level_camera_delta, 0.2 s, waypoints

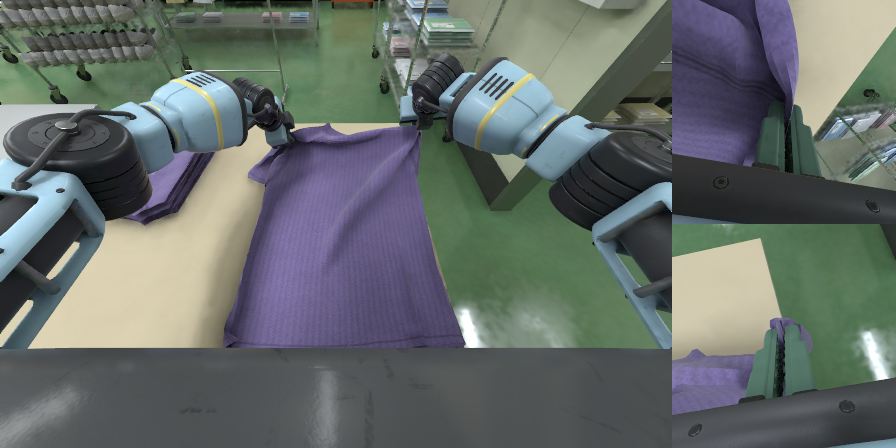R 226 361 599, 16 76 63, 99 -15 -7, 5. L -139 414 605, 18 81 56, -17 -54 83, 3. Base. Head 0 55. Camera 1288, 0 82 57, 100 0 0

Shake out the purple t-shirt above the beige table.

R511503499500504494495 L510517502501499502498
